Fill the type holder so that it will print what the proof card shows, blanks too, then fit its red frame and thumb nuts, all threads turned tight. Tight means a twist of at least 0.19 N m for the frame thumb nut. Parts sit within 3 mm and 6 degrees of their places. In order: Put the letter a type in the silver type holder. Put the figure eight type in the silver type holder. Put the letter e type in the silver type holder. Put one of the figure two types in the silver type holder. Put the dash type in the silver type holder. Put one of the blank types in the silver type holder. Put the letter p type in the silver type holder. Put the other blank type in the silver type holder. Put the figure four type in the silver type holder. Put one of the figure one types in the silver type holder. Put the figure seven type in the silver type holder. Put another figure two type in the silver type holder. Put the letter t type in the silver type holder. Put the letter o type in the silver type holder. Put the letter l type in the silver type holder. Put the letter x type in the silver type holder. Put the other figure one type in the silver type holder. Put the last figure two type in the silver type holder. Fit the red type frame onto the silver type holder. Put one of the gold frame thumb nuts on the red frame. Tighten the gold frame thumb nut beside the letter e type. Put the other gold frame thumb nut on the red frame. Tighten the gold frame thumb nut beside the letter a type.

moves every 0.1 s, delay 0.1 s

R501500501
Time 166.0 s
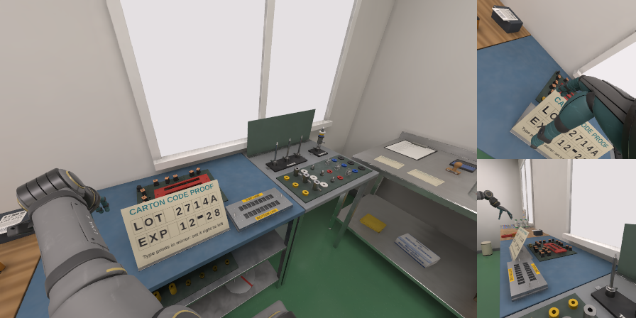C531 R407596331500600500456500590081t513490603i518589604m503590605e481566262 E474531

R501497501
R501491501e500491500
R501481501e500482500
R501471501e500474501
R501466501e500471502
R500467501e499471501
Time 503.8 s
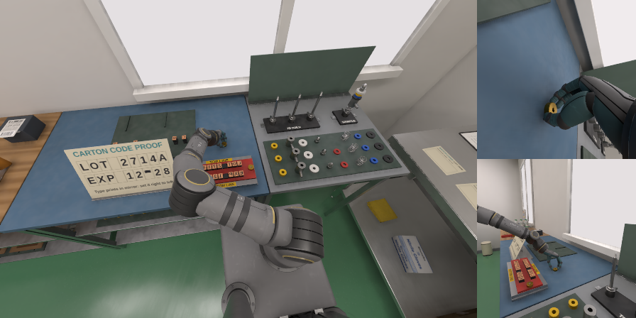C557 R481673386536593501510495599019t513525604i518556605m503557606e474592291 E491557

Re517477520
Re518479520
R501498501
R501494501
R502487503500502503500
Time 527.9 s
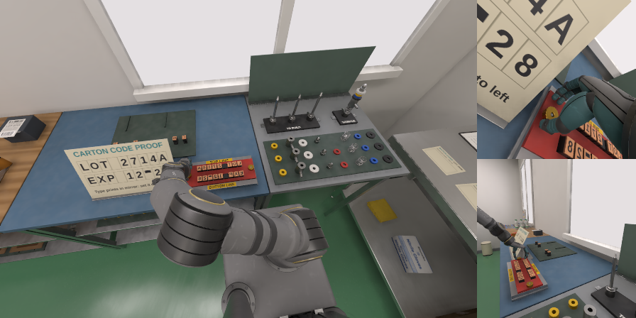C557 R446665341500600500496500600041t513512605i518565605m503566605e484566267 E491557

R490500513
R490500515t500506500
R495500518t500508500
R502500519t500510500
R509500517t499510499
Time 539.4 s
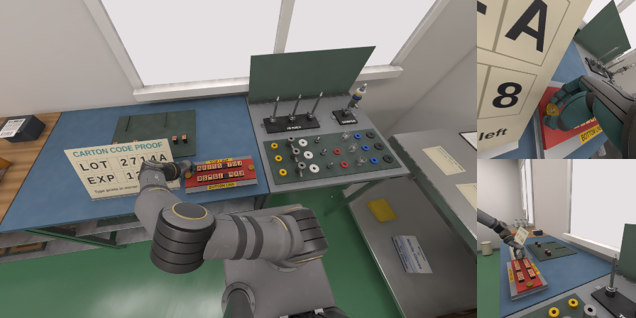C557 R446665339500600500555501583023t512520605i518555605m504556605e478576265 E491557

R501498499500458500500
R500499499500458500500
R500501499500457500500t501500500i500502500m500502500
R500502499500458500500t501505500i500499501m500498501
R501503499500464500500t501507500i500497501m500496501
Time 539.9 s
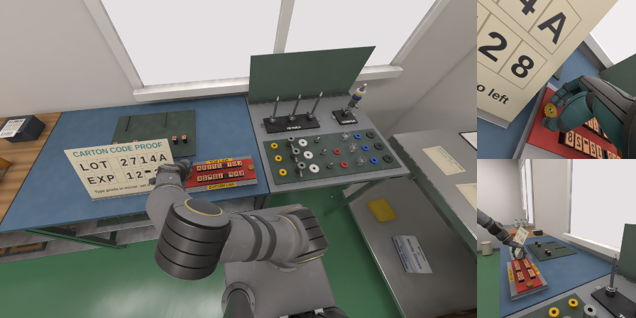C557 R446664339500600500503500600030t512517605i518559605m503560605e484567264 E491557

R501503500500471500500m500495500
R501503500500482500500t501502500i500499500m500499500
R501502501500490501500t501507498i500497499m500499499
Rt501513496i500494497m500498498
Rt501516495i499491497m500496498
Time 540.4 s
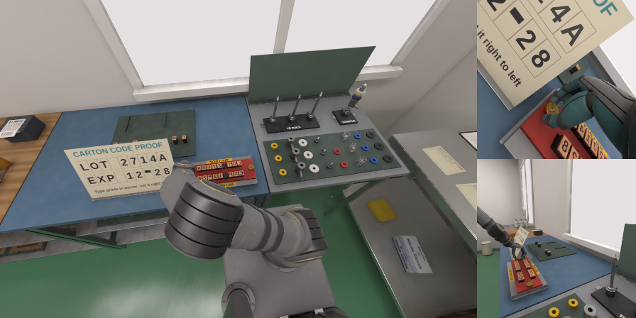C557 R446665338500600500466500594022t513522605i518556605m503556605e488562269 E491557

Rt501516495i499491497m500496498
R501500502500501500500t501517495i499490498m500495499
hold
Ri500489497
R501501502500503500500
R501501502500513500500t501516495i500491497
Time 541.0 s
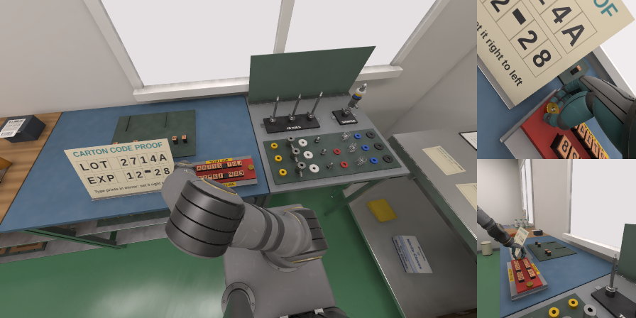C557 R446665338500600500465500594018t513524604i518555605m503555605e488562270 E491557

R501501502500526500500t501515496i500492498m500497499
R501501503500543500500t502514496i499493498
R501501503500557500500t502513496e477530484
R501501503500566500500i499494498m501498499
R501501503500568500500t503512497
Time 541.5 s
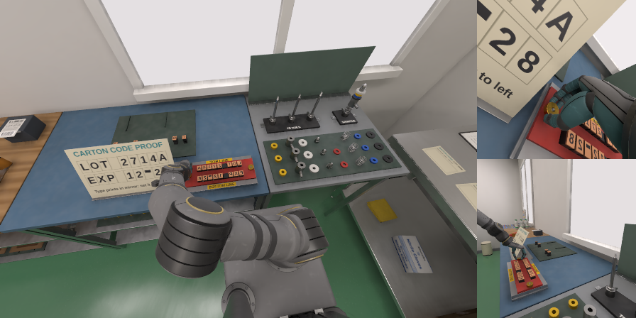C557 R446665339500600500508500600019t512523604i518554605m503554605e484567265 E491557

R502501502500560500500i500495499
R502500501500548500500t503510498i500497499m500499500
R502500501500524500500t501503500i500499500
R501499501500501499500t500499500i500501500m499500500
R501497501500479500500t500499500i500501500m500501500
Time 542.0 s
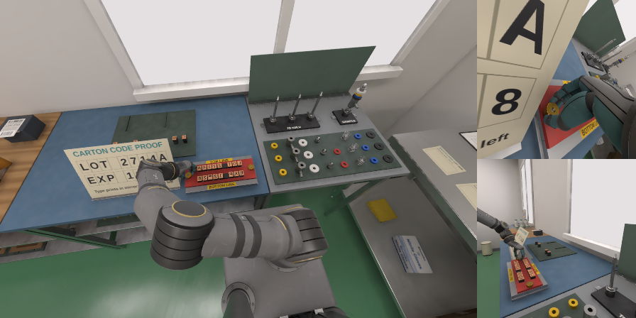C557 R446665339499600500566501575020t511522604i518554605m504555605e476578267 E491557

R501496500500465500500t500499500i500502500m500502500
R501496500500457500500t500498500i500503500m500503500
R500497499501454500500t500497500i500503500m500504500
R500499499501453500500t500497499
R500501499500454500500t502505500i500499501m500498501
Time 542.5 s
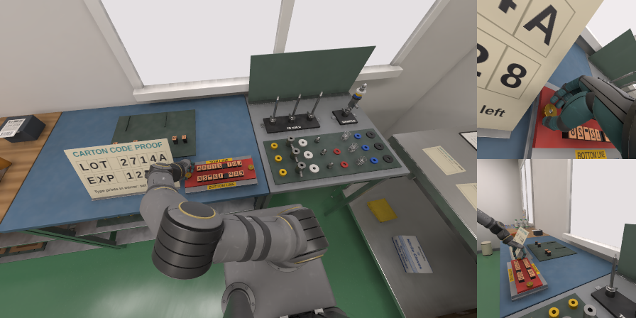C557 R446664339500600500526500597027t511518605i518558605m503558605e481571264 E491557

R501503499500460500500t502506499i499500500m500499500
R501504499500468500500t502511498i499496499m500497499
R501503500500479501500t501501500i500499500m500499500
Rt501507499i500495500m500497500
Rt501513497i500491498m500496499
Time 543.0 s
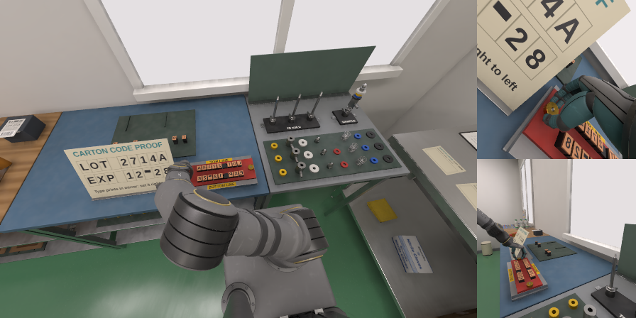C557 R446665339500600500480500598022t513522604i517556605m503556605e486564266 E491557

Rt501518495i500488497m500494498
Ri500489496
Rt501518494i500488496m500495498
R500501501500502500500t501517495i499489497m501496499
R500501502500512500500t501516495i499490497
R501501502500525500500t501515496
R501501502500542500500t502513496i500491497m500497499
